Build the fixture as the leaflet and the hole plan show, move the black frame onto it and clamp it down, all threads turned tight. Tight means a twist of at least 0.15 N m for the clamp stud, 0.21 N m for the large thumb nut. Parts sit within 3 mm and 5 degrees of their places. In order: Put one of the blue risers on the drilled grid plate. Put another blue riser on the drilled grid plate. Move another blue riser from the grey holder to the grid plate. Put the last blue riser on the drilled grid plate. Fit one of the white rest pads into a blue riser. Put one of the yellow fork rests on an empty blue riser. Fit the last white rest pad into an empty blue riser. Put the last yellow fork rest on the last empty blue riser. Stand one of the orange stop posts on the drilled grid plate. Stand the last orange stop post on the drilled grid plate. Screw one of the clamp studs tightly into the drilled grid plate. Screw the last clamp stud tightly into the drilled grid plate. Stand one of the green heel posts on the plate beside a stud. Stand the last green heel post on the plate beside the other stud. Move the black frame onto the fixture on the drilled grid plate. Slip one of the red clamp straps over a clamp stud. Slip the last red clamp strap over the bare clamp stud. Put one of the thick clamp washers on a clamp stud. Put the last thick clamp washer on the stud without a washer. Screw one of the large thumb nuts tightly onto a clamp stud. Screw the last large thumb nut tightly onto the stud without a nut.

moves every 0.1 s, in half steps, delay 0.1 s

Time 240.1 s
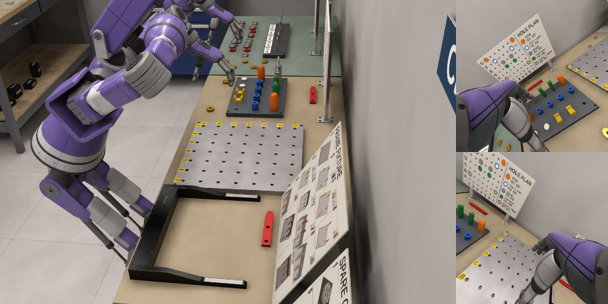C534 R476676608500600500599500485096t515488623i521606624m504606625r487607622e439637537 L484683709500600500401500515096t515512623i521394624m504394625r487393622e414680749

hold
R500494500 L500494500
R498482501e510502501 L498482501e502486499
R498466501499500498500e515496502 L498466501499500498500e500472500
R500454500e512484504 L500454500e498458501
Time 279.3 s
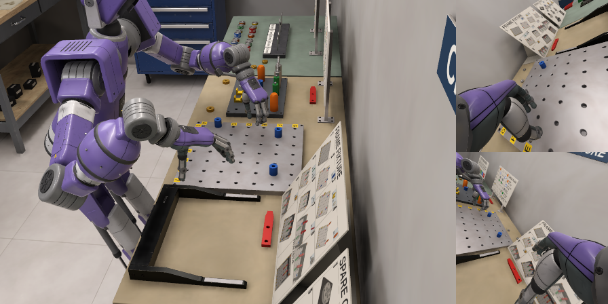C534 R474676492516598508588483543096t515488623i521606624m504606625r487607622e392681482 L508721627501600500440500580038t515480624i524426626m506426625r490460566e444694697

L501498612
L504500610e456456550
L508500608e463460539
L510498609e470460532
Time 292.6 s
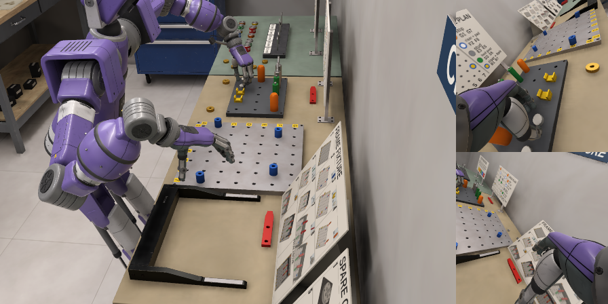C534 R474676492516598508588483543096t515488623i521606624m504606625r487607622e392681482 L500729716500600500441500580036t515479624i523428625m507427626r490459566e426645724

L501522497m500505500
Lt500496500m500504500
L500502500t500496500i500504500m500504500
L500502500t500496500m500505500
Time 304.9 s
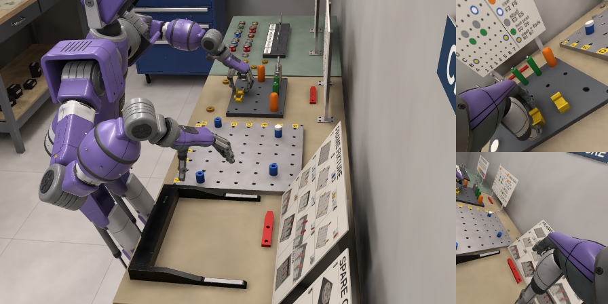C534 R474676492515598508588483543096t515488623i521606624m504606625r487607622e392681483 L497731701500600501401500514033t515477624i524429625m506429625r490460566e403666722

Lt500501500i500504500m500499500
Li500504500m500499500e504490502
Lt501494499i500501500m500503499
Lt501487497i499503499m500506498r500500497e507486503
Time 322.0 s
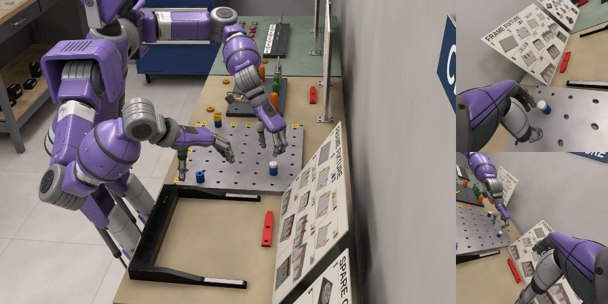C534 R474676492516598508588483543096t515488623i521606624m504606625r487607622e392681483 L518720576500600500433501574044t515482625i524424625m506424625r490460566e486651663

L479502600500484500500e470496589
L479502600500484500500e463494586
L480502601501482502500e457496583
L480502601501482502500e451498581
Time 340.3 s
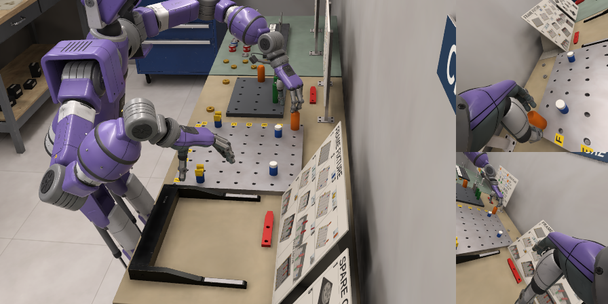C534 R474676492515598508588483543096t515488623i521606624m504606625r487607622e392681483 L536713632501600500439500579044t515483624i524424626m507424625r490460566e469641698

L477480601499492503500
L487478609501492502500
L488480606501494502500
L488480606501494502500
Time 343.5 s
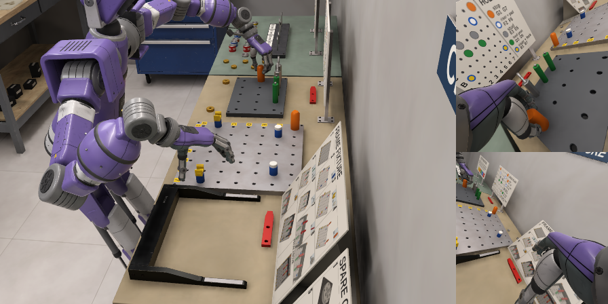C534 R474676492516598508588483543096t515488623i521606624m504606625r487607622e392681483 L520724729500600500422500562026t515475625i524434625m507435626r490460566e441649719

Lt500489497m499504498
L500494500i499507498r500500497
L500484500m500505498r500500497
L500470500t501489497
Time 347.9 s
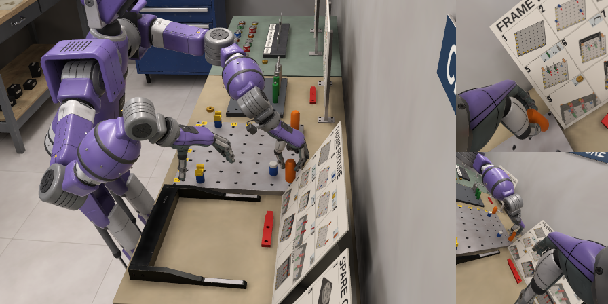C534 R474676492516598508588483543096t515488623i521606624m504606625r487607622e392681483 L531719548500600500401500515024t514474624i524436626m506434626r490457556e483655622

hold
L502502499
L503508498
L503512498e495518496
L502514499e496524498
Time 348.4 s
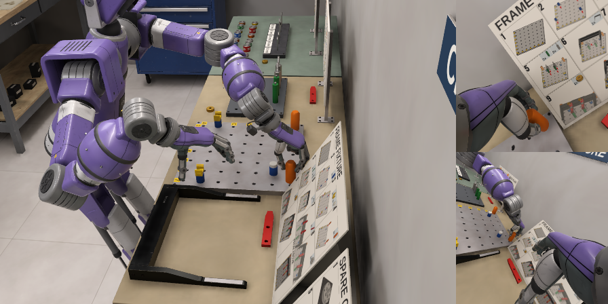C534 R474676492516598508588483543096t515488623i521606624m504606625r487607622e392681483 L532720547500600500401500515024t514474624i524436626m506434626r490457556e482655622

L500516500e497522499
L498518501t503486496e496522498
L500514500e496514498
Le499506498
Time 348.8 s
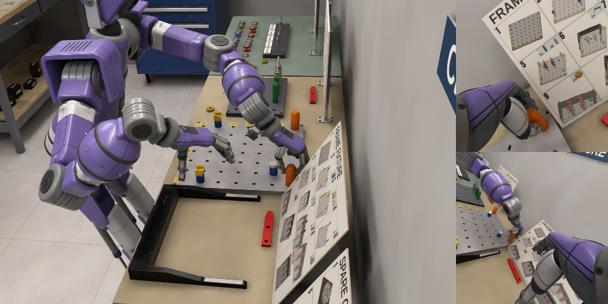C534 R474676492516598508588483543096t515488623i521606624m504606625r487607622e392681483 L532723547500600500401500515024t514474624i524436626m506434626r490457556e481660621

hold
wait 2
Lt501493499i499505499m500502499
Lt500499500i500500501m500500501
Lt500501500i500499500m500499500e497510499
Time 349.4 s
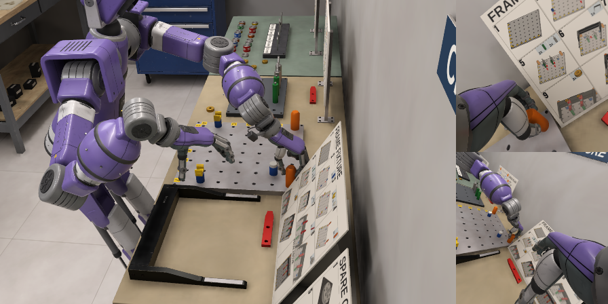C534 R474676492516598508588483543096t515488623i521606624m504606625r487607622e392681483 L532724547500600500401500515024t514474624i524436626m506435626r490457556e481661621

Lt500501500i500498500m500498500
L500502500t500502500i500498499m500498499
Lt500503500i500497500m500497500
Lt501506500i500493500m500493500r500501504
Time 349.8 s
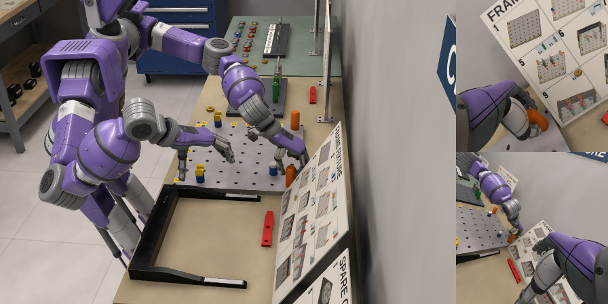C534 R474676492515598508588483543096t515488623i521606624m504606625r487607622e392681483 L532724547500600500401500515028t514476624i524433626m506433626r490457556e481662621

Lt501504500m500494500r500502506
Lt501502500r500503507
Lm500499500r500501505
Lt500499500r500500504
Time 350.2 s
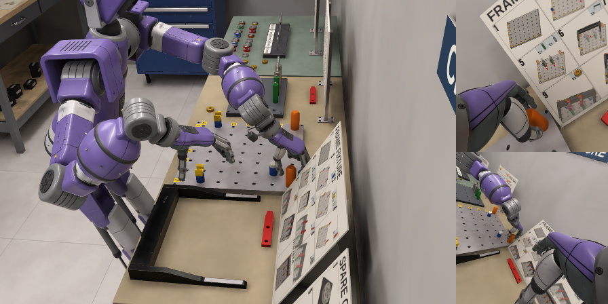C534 R474676492515598508588483543096t515488623i521606624m504606625r487607622e392681483 L532724547500600500401500515039t515481624i524427626m506426626r490459561e481662621

Lr500500503
L500490500e501504502
L500470500
L500456500
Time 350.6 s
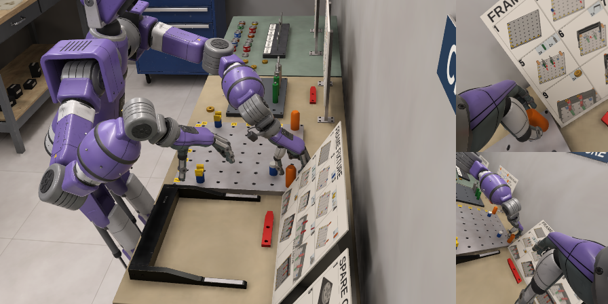C534 R474676492515598508588483543096t515488623i521606624m504606625r487607622e392681483 L532723547500600500401500515039t515480624i524427626m506426626r490460566e481662622

L499448503
L500456526
L503474566
L506486597e524490600
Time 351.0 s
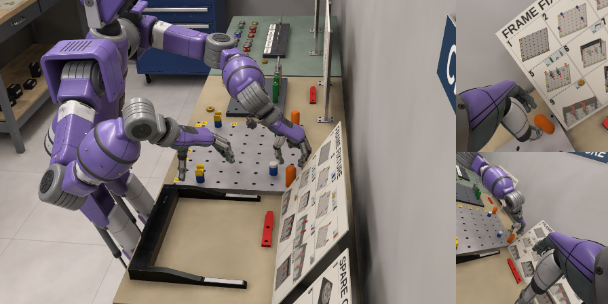C534 R474676492516598508588483543096t515488623i521606624m504606625r487607622e392681483 L532714549501600500401501515039t515480624i524426626m506426626r490460566e483658625

L504490610e517490612
L502492611e507492611
L502492611e499492609
L502492611e492492606
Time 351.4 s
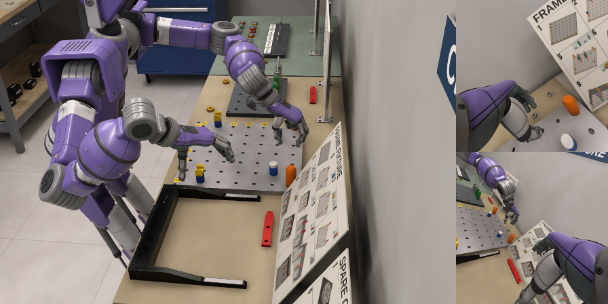C534 R474676492516598508588483543096t515488623i521606624m504606625r487607622e392681483 L532711572501600500401501515039t515480624i524426626m506426626r490460566e486657649

L503492613e484492604
L504492615e476490602
L502490611e469488594
L502492611e462490591
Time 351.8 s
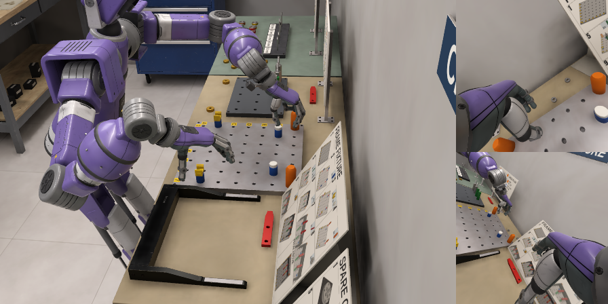C534 R474676492516598508588483543096t515488623i521606624m504606625r487607622e392681483 L533709596501600500401501515039t515480624i524426626m506426626r490460566e483655672

L502492611e456490588
L503494613e451488584
L505492612
L502492611
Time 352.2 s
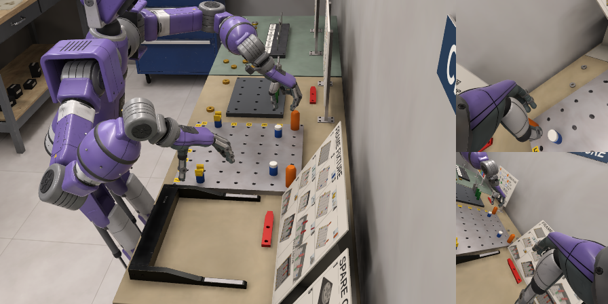C534 R474676492516598508588483543096t515488623i521606624m504606625r487607622e392681483 L533707621501600500401501515039t515480624i524426626m506426626r490460566e473652692

L501490609
L504490610
L505490612
L504492610
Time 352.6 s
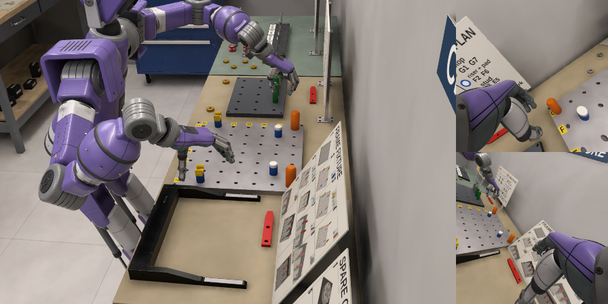C534 R474676492516598508588483543096t515488623i521606624m504606625r487607622e392681483 L534705645500600500401501515039t515480624i524426626m506426626r490460566e460651706

L504492610
L503492613
L503490613
L504490610
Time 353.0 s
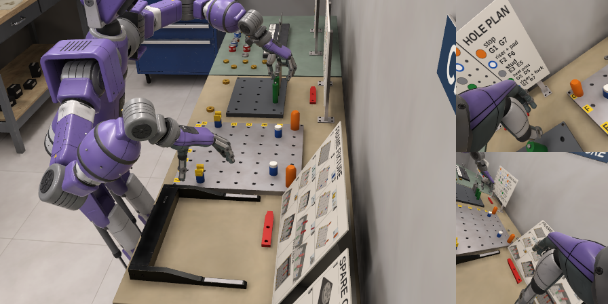C534 R474676492516598508588483543096t515488623i521606624m504606625r487607622e392681483 L534703670500600500401500515039t515480624i524426626m506426626r490460566e448649715

L503490613
L503492608
L503492613
L503500597
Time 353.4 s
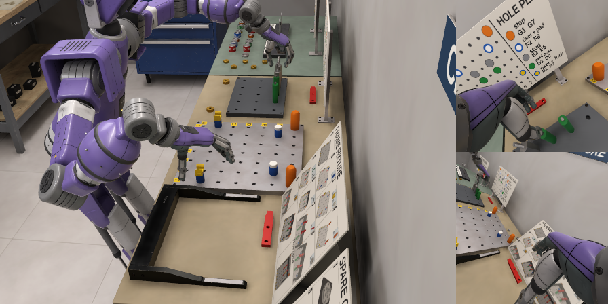C534 R474676492516598508588483543096t515488623i521606624m504606625r487607622e392681483 L535701694500600500401500515039t515480624i524426626m506426626r490460566e440647719

L503514573
L500530542
L499540517
L499546503e506502499
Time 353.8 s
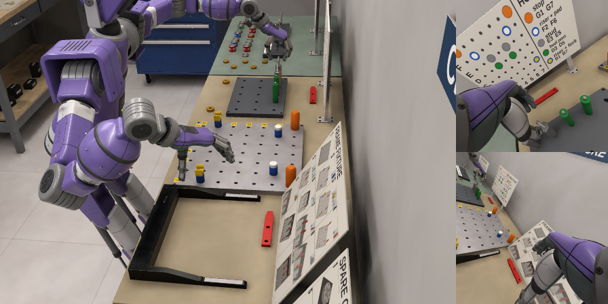C534 R474676492516598508588483543096t515488623i521606624m504606625r487607622e392681483 L535704710500600500401500515039t515480624i524426626m506426626r490460566e438648720

L500546500
L502532499
L500516500
hold
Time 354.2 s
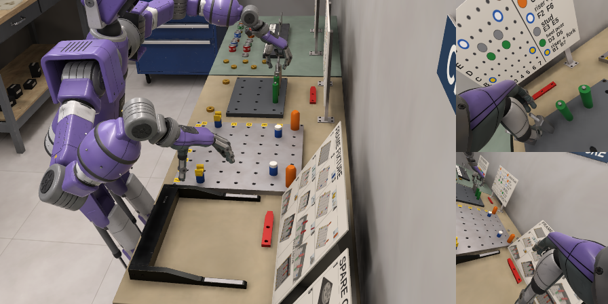C534 R474676492516598508588483543096t515488623i521606624m504606625r487607622e392681482 L535712711500600500401500515039t515480624i524426626m506426626r490460566e439649719

hold
hold
L499516498t500495500i500507500m500506500
L499532498
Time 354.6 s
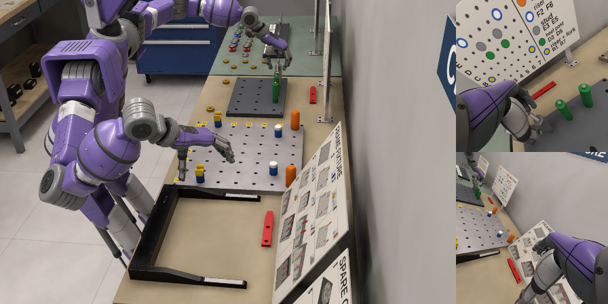C534 R474676492516598508588483543096t515488623i521606624m504606625r487607622e392681482 L535713711500600500401500515039t515480624i524427626m506426626r490460566e439649719

L502538499t500495500i500507500m500506500
L500534500t500496500i500507500m500506500
L500520500t500496500i500507500m500506500
Lt500496500i500507500m500506500
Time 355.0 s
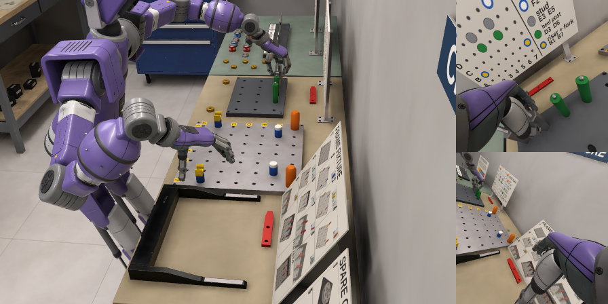C534 R474676492515598508588483543096t515488623i521606624m504606625r487607622e392681482 L535721711500600500401500515024t515474624i524436626m506434626r490460566e441651719

Lt500495500i500507500m500506500
Lt500501500i500502499m500506500
Lt500496499i499505498m500502499
Lt501489497i498506497m500503497r500500498
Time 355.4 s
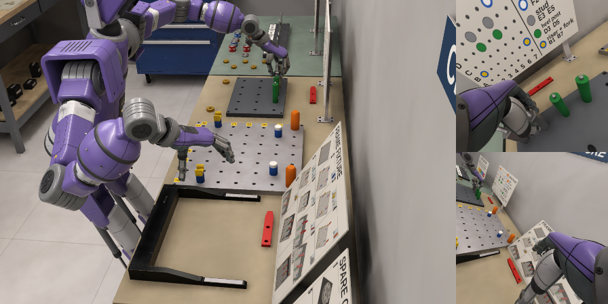C534 R474676492516598508588483543096t515488623i521606624m504606625r487607622e392681482 L535721710500600500401500515019t515474625i525440626m506440626r490460566e441651719

Lt501484496i498507498m500504497r500500497
Lt501487497i499506498m500504498
Lr500500497
Li499507498r500500497
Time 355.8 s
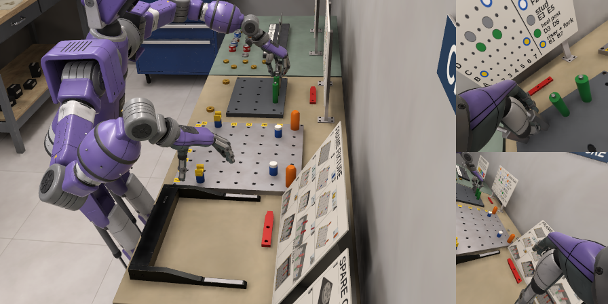C534 R474676492516598508588483543096t515488623i521606624m504606625r487607622e392681482 L535721710500600500401500515018t515472624i524440626m507439625r490460563e441651719

L500494500
L500484500r500500497
L500470500500500500500t502488497m499505498
L500456500t502486496i498508497m499506497r500499497
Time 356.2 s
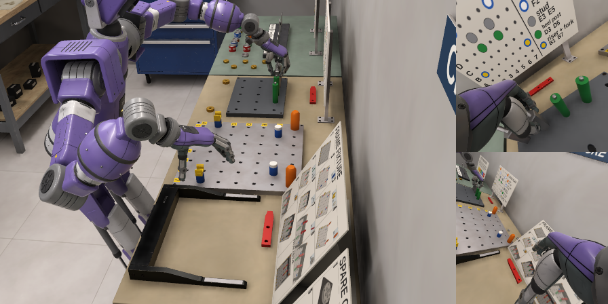C534 R474676492515598508588483543096t515488623i521606624m504606625r487607622e392681482 L535719711500600500401500515018t515472624i524440626m507439625r490460560e440651719

L500440500500496500500t502485496i498509497
L501428497500490500500r500499498
L502414487500486500500r500499499
L500408474500484500500r500499499
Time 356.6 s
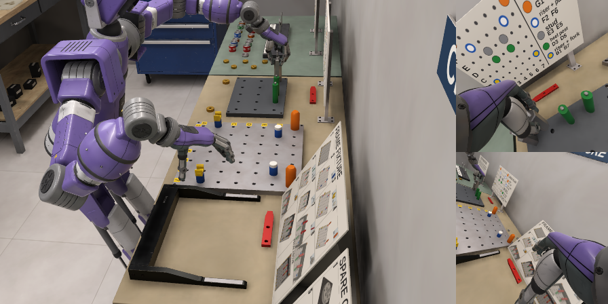C534 R474676492516598508588483543096t515488623i521606624m504606625r487607622e392681482 L535706710500600500401500510017t515472624i524440626m506439625r490459557e438648720

L504432441500480500500
L507462409500478500500
L508484394501480502500r500499499e539494483
L506494391501482502500e543494478
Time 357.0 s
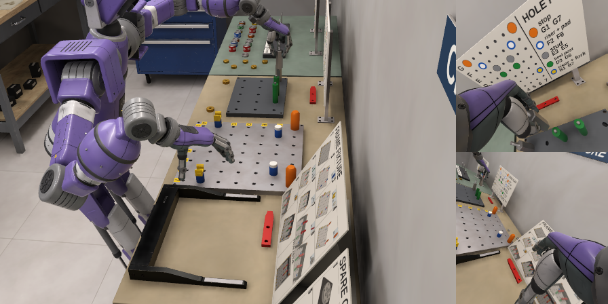C534 R474676492515599508588483543096t515488623i521606624m504606625r487607622e392681482 L536693696500600500400500495017t515472624i524440626m506439625r490458556e440646719

L504498387500482500500e552498473
L500504392498482501500e554502469
L495508393498482501500e557504463
L489506394499482498500e557502458
